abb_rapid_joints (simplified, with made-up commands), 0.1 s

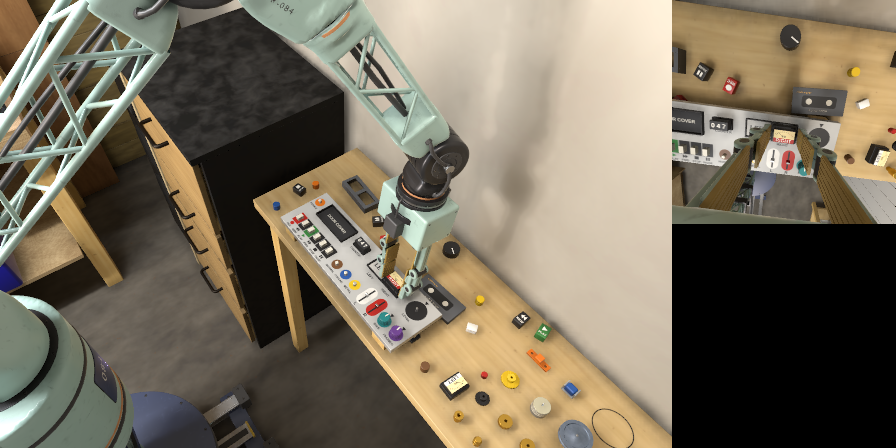R joints 16 43 103 -3 40 165, 735 -209 68, -12 0 -99, 3 -100 0, 53. Torso joints 164. Base. Camera 331 -625 947, 33 54 -78, 84 -55 -2
MoveAbsJ [15.6,43.5,103.2,-3.2,40.2,165.5], v10, fine, tool0;
g_MoveTo 52.6;
Set_torso [163.6];
Set_base [0.0,0.0,0.0];

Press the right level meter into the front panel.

MoveAbsJ [15.6,43.0,103.1,-3.1,40.8,165.4], v20, fine, tool0;
g_MoveTo 59.4;
